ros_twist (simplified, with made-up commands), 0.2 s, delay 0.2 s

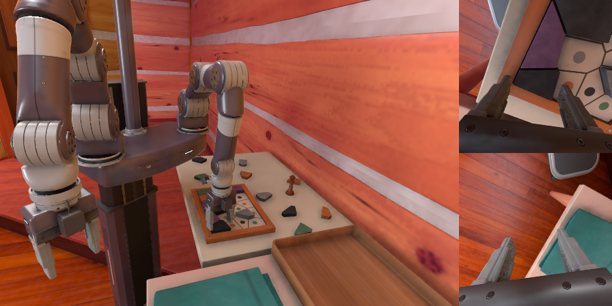R 307 -383 251, -1 0 -100, 1 100 0, 65. L 301 74 53, 0 0 -100, 34 94 0, 72. Base. Camera 731 -504 614, -53 76 -38, 80 59 5

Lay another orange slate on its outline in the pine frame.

right_twist: {linear: {x: 0.002, y: -0.001, z: -0.001}, angular: {x: 0.00, y: 0.00, z: 0.00}}
right_gripper: {position: 0.065}
left_twist: {linear: {x: 0.095, y: 0.142, z: 0.003}, angular: {x: 0.00, y: 0.00, z: 0.28}}
left_gripper: {position: 0.084}
cmd_vel: {linear: {x: 0.000, y: 0.000}, angular: {z: 0.00}}
